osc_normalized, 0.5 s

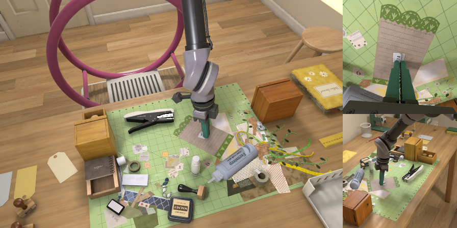R 160 -816 766, 10 -9 -99, 65 76 0, 2. Camera -55 -1266 1453, 14 63 -76, 96 -27 -4

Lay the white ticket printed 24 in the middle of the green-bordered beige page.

[0.001, -0.006, 0.044, 0.000, 0.000, 0.000, 0.39]
